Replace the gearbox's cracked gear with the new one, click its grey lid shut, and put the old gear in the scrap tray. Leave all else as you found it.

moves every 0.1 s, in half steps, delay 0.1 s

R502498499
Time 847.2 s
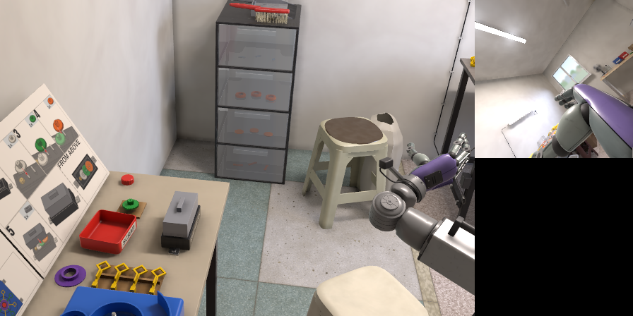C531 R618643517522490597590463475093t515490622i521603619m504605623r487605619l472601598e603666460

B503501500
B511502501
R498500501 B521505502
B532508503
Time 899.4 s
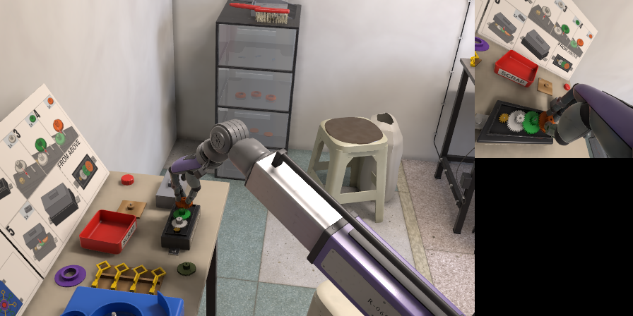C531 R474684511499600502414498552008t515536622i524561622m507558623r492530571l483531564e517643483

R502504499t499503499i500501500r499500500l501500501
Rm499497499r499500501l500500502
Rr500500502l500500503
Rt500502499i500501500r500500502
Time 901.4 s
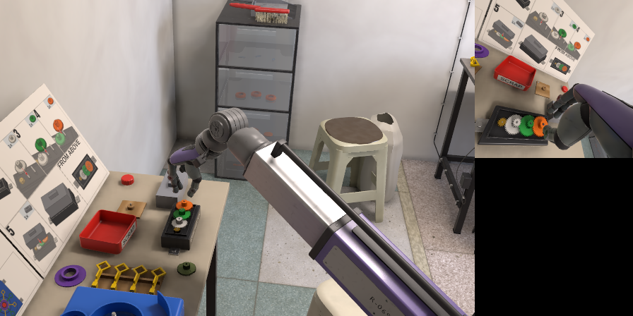C531 R474677511500600500414500552022t515529622i524566623m506566623r492531578l482532570e516636483

hold
hold
Rt500499500i500502500
Rt500491502i499512501m499493496
Rt499477502i496525499m498482486
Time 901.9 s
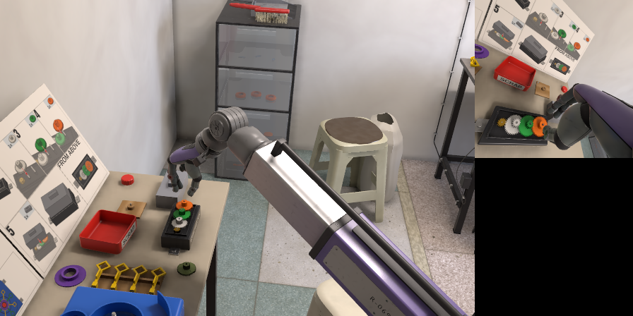C531 R474677511500600500414500552023t515529622i524567623m507566623r492531578l482532570e516636483

Rt500471500i493531496m499477475
Rt501473498i494524495m501480472
Rt501481497i496513496m501490483
Rt500490498m501495492
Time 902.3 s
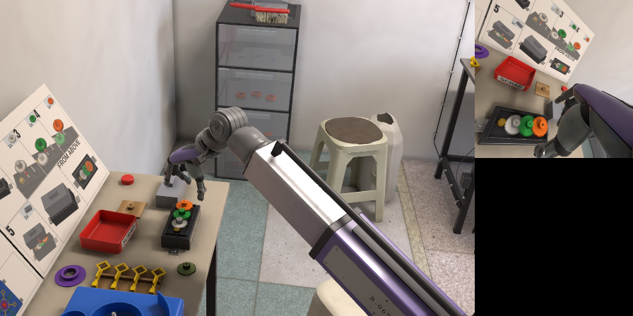C531 R474677511500600500414500552058t515497623i517601620m506540595r492531578l482532570e516636483

Rm500498494
hold
R501498502498502501500t500505500i500497501m500499497
R502498503496506505500t500508500i500494502
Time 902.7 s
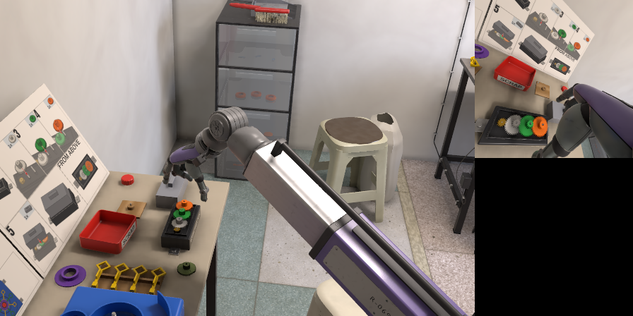C531 R474677511500600500414500552064t515491622i516603618m506537587r492531578l482532570e516636483

R502498510495510511500t499511500i499492503
R504500517493516515500t499511500i499493502
R506500523490522521500t500511500i500494501
R506500525487526524500t500510500i500493501
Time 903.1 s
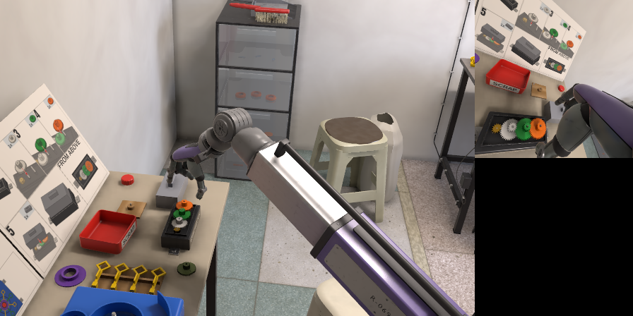C531 R474677513492600496419496559046t515504622i515594621m506536587r492531578l482532570e518637485

R507500527488528525500t500502500i500493501
R507500527488528525500t500499500i500493501
R507502527488528525500t500499500i500494501
R506502525487528526500
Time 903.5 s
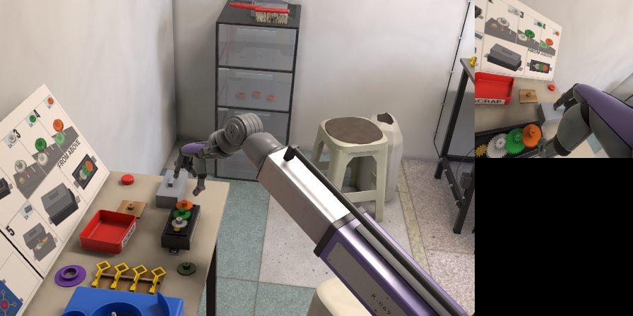C531 R474677519474596491433489574038t515508622i515585622m506536587r492531578l482532570e524641487

R506502525487530526500t500502500
R507500527488528525500t500503500
R506502525488528525500t500502500
R506502525488528525500t500503500i500495500m500500499r500500498l500500499
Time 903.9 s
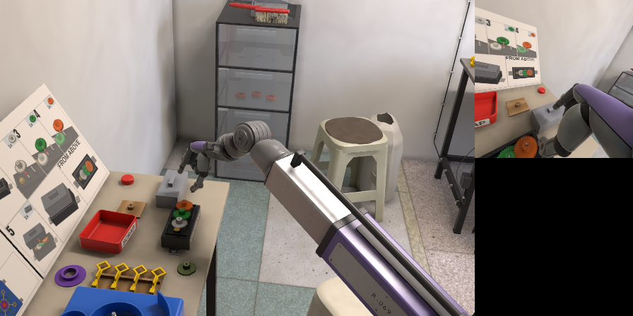C531 R474678524456589490451486586034t515511622i515583623m506536587r492531578l482532570e528646489

R504502524488528525500t500501500i499500500m500501500r499500500l500500501
R506502525490528527500
R506502525488528525500m500500501
R506504525488530525500i500501500
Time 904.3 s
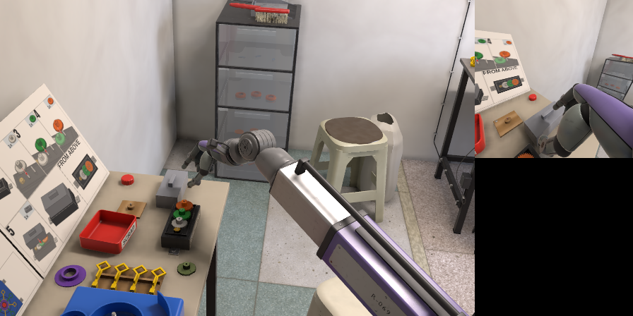C531 R475678529439579493472486595032t515512622i515583623m506537587r491531578l482532570e531651489

R504504524488528525500
R503502522488528525500
R503502522488528525500
R503504522488528525500
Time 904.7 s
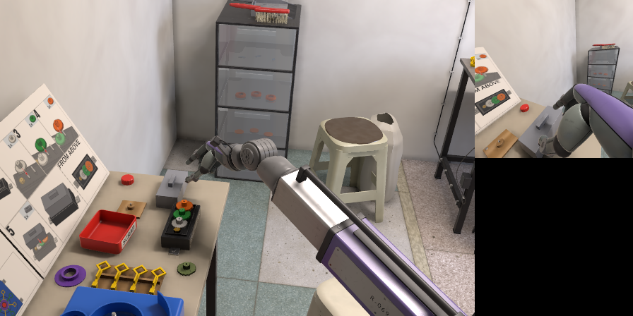C531 R475678535425566500493492599033t515512622i515583623m506536587r491531578l482532570e532656489

R504502519490524521500
R503500515491520516500
R501500509495514511500
R502500506497508507500
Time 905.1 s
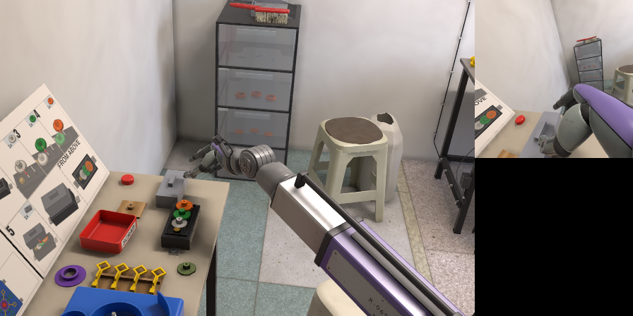C531 R475679538417556508509499600033t515512622i515583623m506536587r491531578l482532570e532659488

R501500502
hold
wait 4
R492508503
R482518503t500505499i500496500m500500499r500500498l501500499
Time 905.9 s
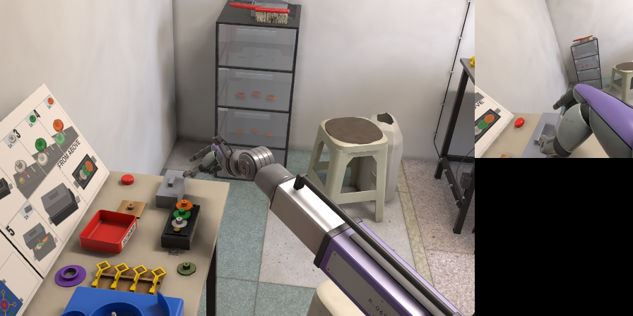C531 R475679539417554509511500599033t515512622i515583623m506536587r491531578l482532570e531660488

R469532505t500501500i500501500r500500499l501501500
R462538505t500502500i500499500
R463536504t500498501i500501500
R471528501t500499500m500500501l500500501
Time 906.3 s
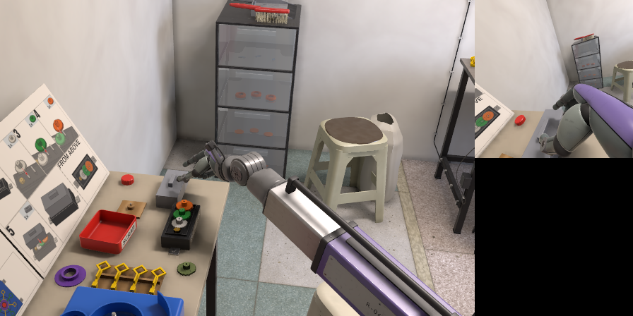C531 R469685540417554509511500599030t515514622i515583623m506536586r491531578l482532570e526665489

R480520502
R484516501
R491508501
R497504500
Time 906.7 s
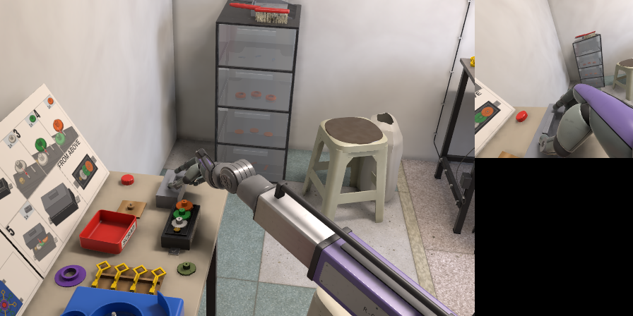C531 R464690541417554509511500599031t515513622i515583623m506536587r491531578l481532570e522669490

hold
Rt500503500i500499500
R500498500t500506500i500495500
Rt500509500i500492500
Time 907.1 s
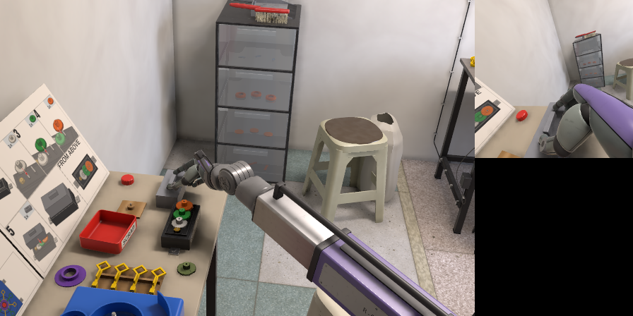C531 R464690541417554509511500599030t515514622i515582623m506536587r491531578l481532570e521670490

Rt500509500i500490500
Ri500491500
Rt500498500i500495500m500500499l501500500
Rt500507498i501487499m500499496r500499496l501500498
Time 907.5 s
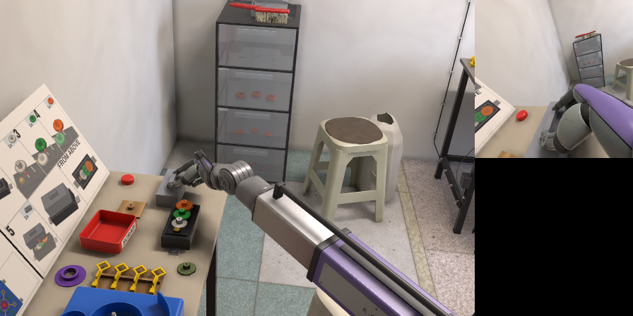C531 R464690541417554509511500599021t515520622i515576623m506536587r491531578l481532570e521670490

Rt501517495i502481496m500498496l502499496
Rt501520494i502481496m500498496r501499496
Rt501513497i502489498m500498496r500499496l502500496
Rt500507499i501495500m500498496r500499496l502500496
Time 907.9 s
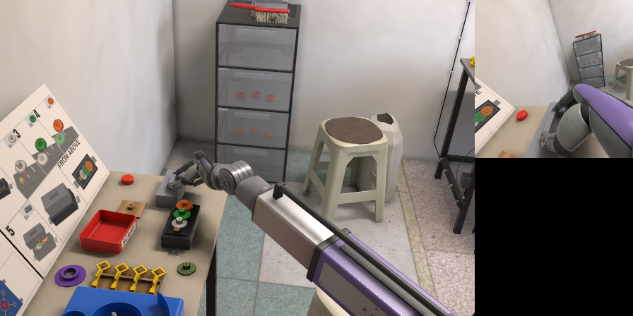C531 R464690541417554509511500599020t515519622i515572623m506535583r491530575l482531567e521670490

Ri501493499m500499496r500499496l501499496
Rt500509498i501489499m500499496r500499496l501499496
R502496499m500499496r500499496l500499496
R502484499t501514497i502486498m500499496r500499496
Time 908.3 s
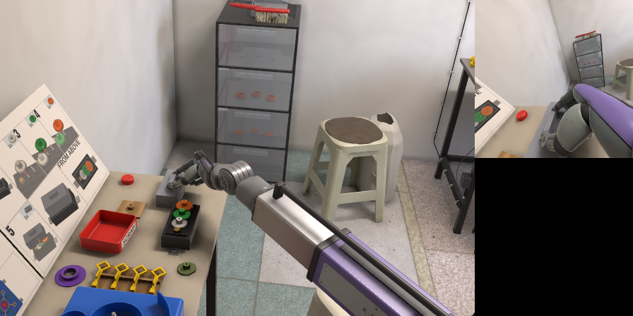C531 R464690541417554509511500599019t515519622i515573623m506533577r492529570l484530561e521670490

R500468497i501485498m500499496r500499496l500500498
R503444493t501511498i501489499m500499496r500500496l501501498
R504426485m500500497
R510414466m500500497r500500497
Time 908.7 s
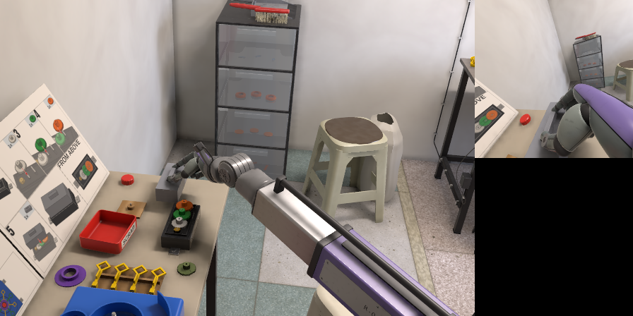C531 R464683540417554509511500599019t515519622i515573623m507532572r492528566l483531557e521665489

R515414445m500501498r500500497
R522430423500498500500t501514497i501487498
R526454411t501516497i501484498r500501498l500500501
R528478397t502518496i502482497
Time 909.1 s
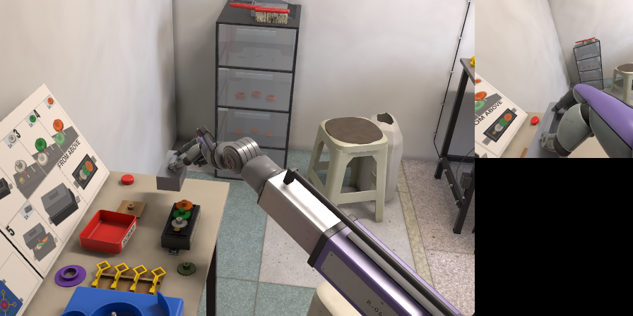C531 R467668528417555509511500599019t515519622i515573623m507532570r492528564l484531556e524652481

R530496396t502520495i502480496
R526516404498498501500t502521495i503479496
R523530421t502522494i503479495
R515538445500498500500t502523494i503478496
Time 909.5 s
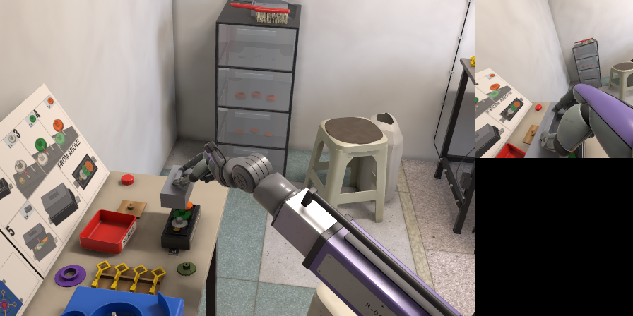C531 R472668509416554509510500599018t515519622i515572623m507533570r492529564l483531556e531651463

R509540471
R502540489t502520495i503481496
R500534497t501513497i502487498
R502524499t501511498i501490499
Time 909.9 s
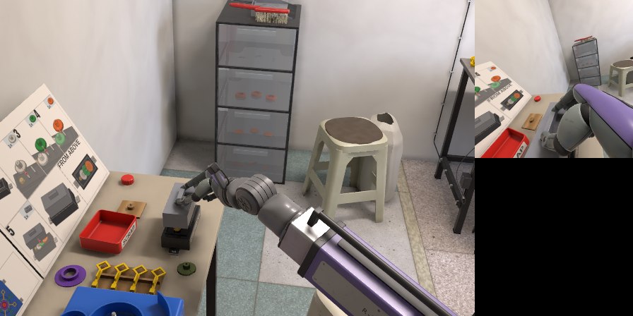C531 R474676503416554508510500600018t515519622i515573623m507533570r492529564l483531556e534658456

R503512500i501489499
hold
hold
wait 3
R500504500
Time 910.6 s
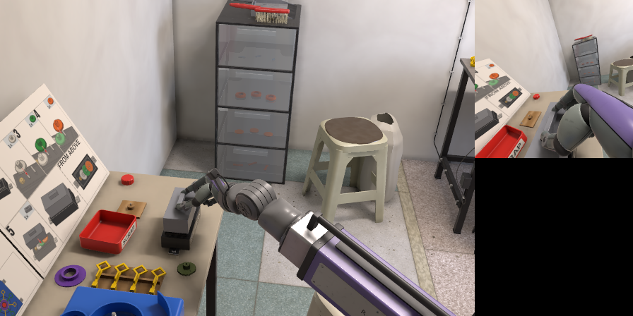C531 R474679503416554508510500600019t515519622i515573623m507533570r492529564l483531556e534661456

R499508498500502500500
R499510498
R502510499
R503512500
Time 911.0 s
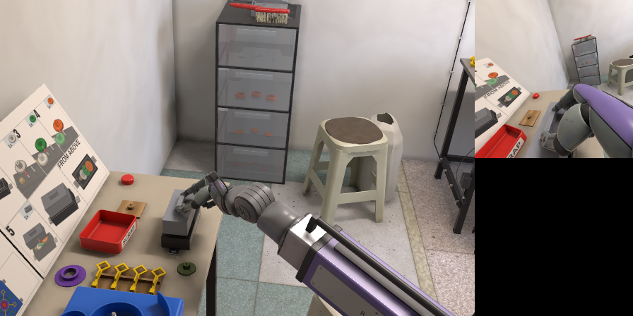C531 R474681503417554509510500599019t515519622i515573623m507533570r492529564l483531556e533662455

R503512500
R500512500
R500514500t499513497i501486498
R498518501t499515497i501484498
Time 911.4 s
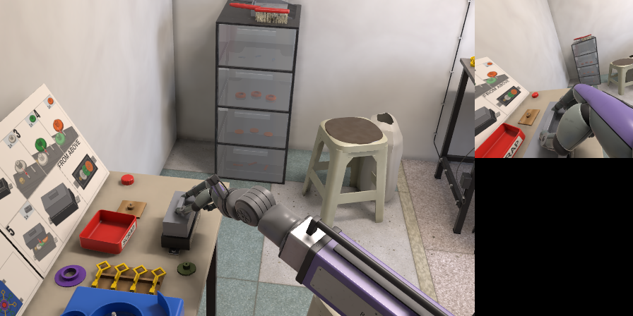C531 R474682503416554509510499599019t517519622i516573623m507533570r492529564l483531556e534664455

R498520501t498517496i501481497
Rt498518496i501478496
Rt498520495i501476495
R496516501
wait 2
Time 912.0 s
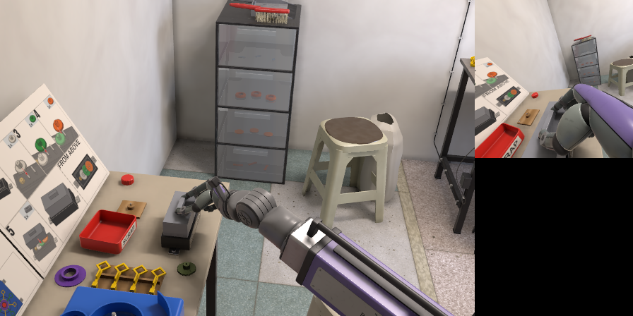C531 R474683503416553510510498599018t519519622i517573623m507533570r492529564l483531556e534665455

R496508501
R496502501
R497494500
R497488500
R499488498t501521495
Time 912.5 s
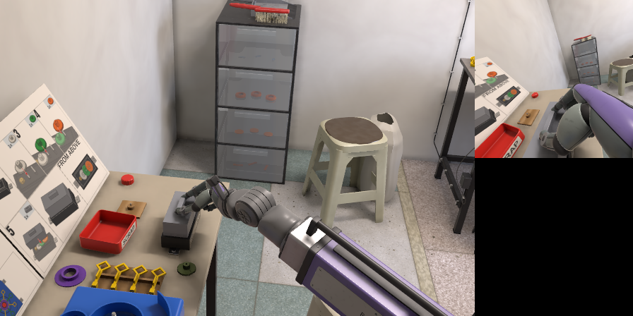C531 R474682503416554509510499599018t517519622i515572623m507533570r492529564l483531556e534664455

hold
Rt504520495
R502492499501500502500t505519495i504478495
Ri503479496
hold
Rt505521494i504476495
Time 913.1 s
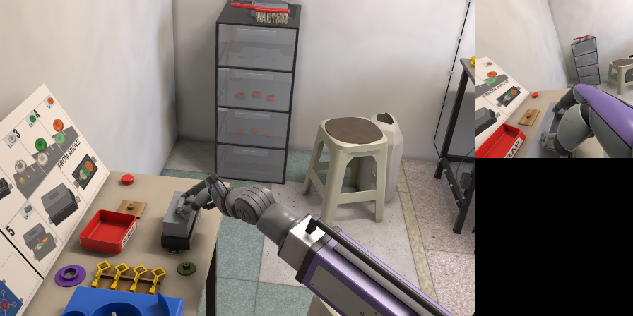C531 R474681503417554509511500599018t514519622i514573623m507533570r492529564l483531556e534663455

Rt505522494
hold
R502496499t503511498i502487499r500500499
R502500499t501500500i499500500r500500499l501500500
Rt500499500i500501500r499500500l500500499
Rr499500500l499500500
R500498500t500499500i501500500r500501500l500500501
Ri500501500r501500500
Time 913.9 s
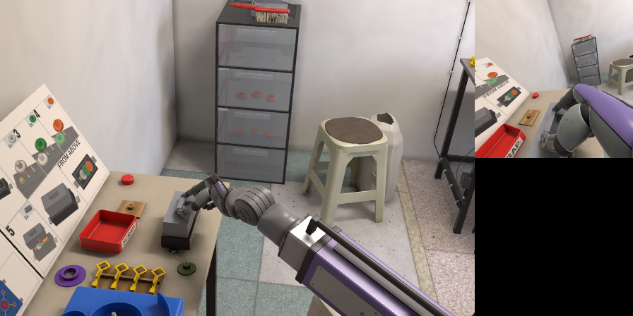C531 R474681503416554509510499599021t514518622i514575623m507533570r492529564l482531556e534663455

R502492499t501495500i500505500m500500501r500500501
R502484499t501493500i500510499m500502505r500500503l500499505
R502474499t501495500i501506500m500502510r499499506l500501509
R500468500t500499500m500500509r499501509l500501507
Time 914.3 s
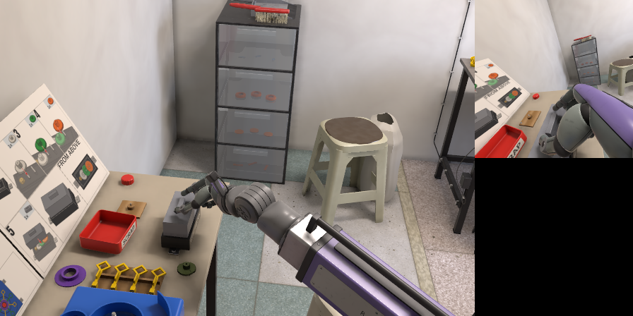C531 R474679503416554509510499599031t515512622i515582623m507534573r492529567l483530559e534662455

R501470502t500501500i500499500m500502509
R501480502m500502507r500502505l500500505
Rm500501503r500502504l500501506
R502498499t500501500m499501503
